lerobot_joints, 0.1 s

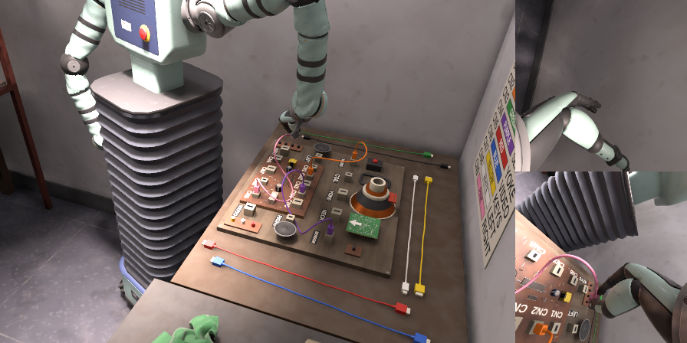R joints 18 118 -96 121 17 42 -39, 136 -439 983, 45 -2 -89, 6 100 1, 0, tips 13 29 104, 14 45 105, 5 38 53. L joints -36 16 -38 55 27 92 99, 51 303 782, 94 1 35, -27 -61 74, 81, tips 13 10 103, 18 -89 104, 3 -90 105. Torso joints 391. Base. Camera -770 -1116 1613, 61 55 -56, 69 -72 4
{"right_j1.pos": 17.6, "right_j2.pos": 118.4, "right_j3.pos": -95.9, "right_j4.pos": 121.2, "right_j5.pos": 16.7, "right_j6.pos": 42.5, "right_j7.pos": -38.6, "right_grip.pos": 0, "right_thumb_x.pos": 13.0, "right_thumb_y.pos": 28.9, "right_thumb_z.pos": 104.1, "right_index_x.pos": 13.7, "right_index_y.pos": 45.5, "right_index_z.pos": 104.9, "right_middle_x.pos": 5.3, "right_middle_y.pos": 38.3, "right_middle_z.pos": 52.9, "left_j1.pos": -36.4, "left_j2.pos": 15.9, "left_j3.pos": -38.0, "left_j4.pos": 55.3, "left_j5.pos": 27.0, "left_j6.pos": 91.5, "left_j7.pos": 99.4, "left_grip.pos": 100, "left_thumb_x.pos": 12.7, "left_thumb_y.pos": 10.4, "left_thumb_z.pos": 103.3, "left_index_x.pos": 17.8, "left_index_y.pos": -89.1, "left_index_z.pos": 104.2, "left_middle_x.pos": 3.4, "left_middle_y.pos": -89.6, "left_middle_z.pos": 105.2, "t1.pos": 390.7, "forward.pos": 0.0, "left.pos": 0.0, "turn_left.pos": 0.0}

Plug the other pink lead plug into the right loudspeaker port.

{"right_j1.pos": 20.2, "right_j2.pos": 120.3, "right_j3.pos": -106.9, "right_j4.pos": 118.9, "right_j5.pos": 20.1, "right_j6.pos": 46.9, "right_j7.pos": -39.2, "right_grip.pos": 0, "right_thumb_x.pos": 14.9, "right_thumb_y.pos": 41.2, "right_thumb_z.pos": 100.5, "right_index_x.pos": 15.5, "right_index_y.pos": 34.6, "right_index_z.pos": 100.4, "right_middle_x.pos": 5.3, "right_middle_y.pos": 38.2, "right_middle_z.pos": 52.7, "left_j1.pos": -36.4, "left_j2.pos": 15.9, "left_j3.pos": -38.0, "left_j4.pos": 55.3, "left_j5.pos": 27.0, "left_j6.pos": 91.5, "left_j7.pos": 99.4, "left_grip.pos": 100, "left_thumb_x.pos": 12.7, "left_thumb_y.pos": 10.2, "left_thumb_z.pos": 103.3, "left_index_x.pos": 17.8, "left_index_y.pos": -89.0, "left_index_z.pos": 104.3, "left_middle_x.pos": 3.4, "left_middle_y.pos": -89.4, "left_middle_z.pos": 105.3, "t1.pos": 390.7, "forward.pos": 0.0, "left.pos": 0.0, "turn_left.pos": 0.0}
